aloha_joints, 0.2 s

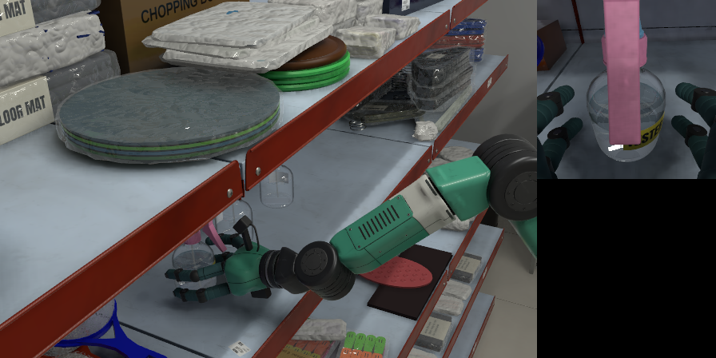R joints 11 27 97 66 -36 38, 702 -264 44, 68 -68 -26, -71 -71 0, 97, tips 18 -58 147, 18 55 147, -18 55 147, -18 -55 147. Torso joints 781. Camera 806 671 666, -22 -87 -44, -96 26 -3
[0.193, 0.476, 1.697, 1.157, -0.633, 0.670, 0.77, 0.018, -0.058, 0.147, 0.018, 0.055, 0.147, -0.018, 0.055, 0.147, -0.018, -0.055, 0.147, 0.781]

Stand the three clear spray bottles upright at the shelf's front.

[0.198, 0.476, 1.697, 1.142, -0.622, 0.678, 0.71, 0.018, -0.054, 0.147, 0.018, 0.051, 0.147, -0.018, 0.051, 0.147, -0.018, -0.051, 0.147, 0.781]
